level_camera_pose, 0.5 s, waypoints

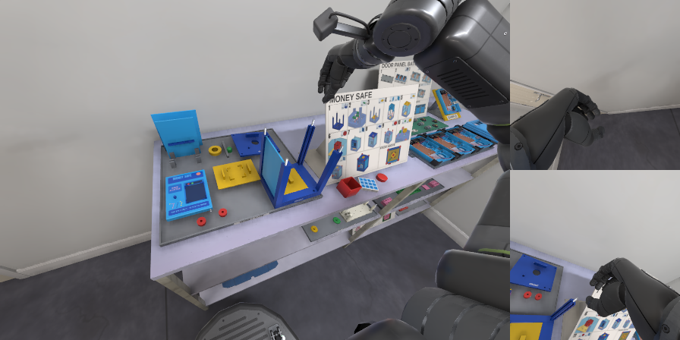R 184 168 436, 0 96 26, 0 -26 96, 20, tips 15 29 124, 21 64 125, 4 64 125, -13 65 121, -28 67 109. L -564 217 254, -13 98 -11, 75 3 -66, 22, tips 15 -28 124, 21 -65 125, 4 -65 126, -13 -66 122, -28 -68 110. Base. Head -20 38. Camera 472, 4 72 69, 100 -5 0
R546542359500596526500474596020t500500500i500500500m500500500r500500500l500500500 L359554313487598489575503434022t500500500i500500500m500500500r500500500l500500500 B500500500 E500500

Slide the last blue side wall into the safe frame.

Ri500499500 L359554314486598489575503434022l500499500 B503475381
